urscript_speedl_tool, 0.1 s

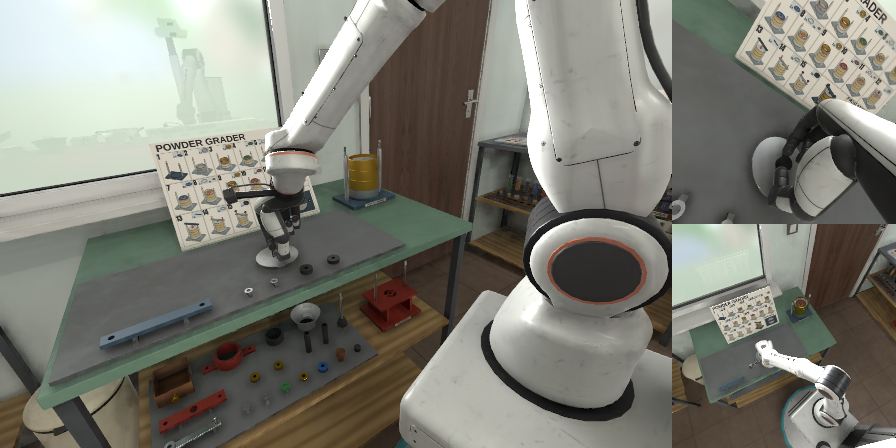R -161 370 629, 1 100 -1, -46 1 89, 8, tips 24 46 155, 25 89 157, 9 62 105, -14 58 94, -30 55 84. Base. Camera 392, -2 43 90, 100 6 0

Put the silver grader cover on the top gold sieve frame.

speedl(in_tool([0.000, 0.000, 0.000, 0.00, 0.00, 0.00]), a=5)
rq_move(255)
set_thumb([0.010, 0.042, -0.020])
set_index([0.010, -0.040, -0.019])
set_middle([0.001, -0.001, -0.045])
set_ring([0.000, 0.000, -0.020])
set_little([0.000, 0.000, -0.030])
set_base([0.000, 0.000, 0.00])
